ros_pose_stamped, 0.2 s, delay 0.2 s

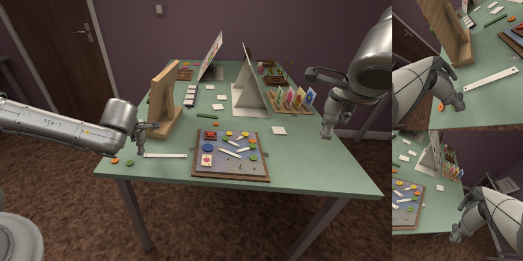R 604 -116 243, 0 0 -100, 98 -18 0, 24, tips 15 23 122, 17 79 124, 6 47 80, -11 43 71. L 526 409 65, 0 0 -100, -85 -53 0, 22, tips 15 -24 122, 17 -78 123, 6 -47 80, -11 -43 71. Base. Head 23 37. Camera 135 35 526, 73 31 -61, 39 -92 0
right_pose: {position: {x: 0.6036, y: -0.1164, z: 0.2428}, orientation: {x: 0.768, y: 0.641, z: -0.001, w: 0.002}}
right_gripper: {position: 0.0243}
right_thumb: {thumb_x: 0.0151, thumb_y: 0.0227, thumb_z: 0.1222}
right_index: {index_x: 0.0170, index_y: 0.0790, index_z: 0.1236}
right_middle: {middle_x: 0.0063, middle_y: 0.0473, middle_z: 0.0798}
right_ring: {ring_x: -0.0107, ring_y: 0.0435, ring_z: 0.0709}
left_pose: {position: {x: 0.5263, y: 0.4090, z: 0.0649}, orientation: {x: 0.874, y: -0.486, z: 0.001, w: 0.001}}
left_gripper: {position: 0.0224}
left_thumb: {thumb_x: 0.0153, thumb_y: -0.0239, thumb_z: 0.1220}
left_index: {index_x: 0.0169, index_y: -0.0781, index_z: 0.1234}
left_middle: {middle_x: 0.0063, middle_y: -0.0469, middle_z: 0.0804}
left_ring: {ring_x: -0.0106, ring_y: -0.0430, ring_z: 0.0710}
base: {forward: 0.0000, left: 0.0000, turn_left: 0.000}
head: {pan: 0.397, tilt: 0.649}

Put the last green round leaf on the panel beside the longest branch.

right_pose: {position: {x: 0.6036, y: -0.1168, z: 0.2426}, orientation: {x: 0.768, y: 0.641, z: -0.001, w: 0.002}}
right_gripper: {position: 0.0242}
right_thumb: {thumb_x: 0.0155, thumb_y: 0.0233, thumb_z: 0.1222}
right_index: {index_x: 0.0171, index_y: 0.0784, index_z: 0.1236}
right_middle: {middle_x: 0.0062, middle_y: 0.0469, middle_z: 0.0790}
right_ring: {ring_x: -0.0112, ring_y: 0.0432, ring_z: 0.0701}
left_pose: {position: {x: 0.4838, y: 0.4487, z: 0.0399}, orientation: {x: 0.866, y: -0.500, z: 0.000, w: 0.000}}
left_gripper: {position: 0.0225}
left_thumb: {thumb_x: 0.0147, thumb_y: -0.0239, thumb_z: 0.1220}
left_index: {index_x: 0.0164, index_y: -0.0781, index_z: 0.1233}
left_middle: {middle_x: 0.0063, middle_y: -0.0469, middle_z: 0.0805}
left_ring: {ring_x: -0.0105, ring_y: -0.0430, ring_z: 0.0711}
base: {forward: 0.0000, left: -0.0001, turn_left: 0.000}
head: {pan: 0.396, tilt: 0.650}
